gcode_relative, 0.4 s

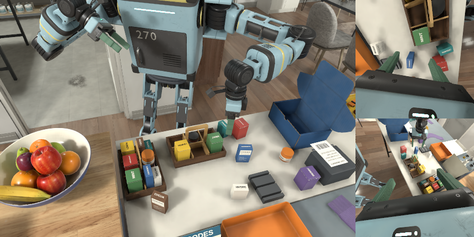R 351 -43 394, 8 81 -58, 91 18 38, 110. L 402 373 171, 10 3 -99, -99 -5 -10, 77. Base. Camera 1069 342 786, -71 -18 -68, -25 97 1

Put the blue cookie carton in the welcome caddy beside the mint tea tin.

T2 G91 G1 X2.5 Y18.4 Z-3.2 A1.2 B1.9 C-16.6 S76.8
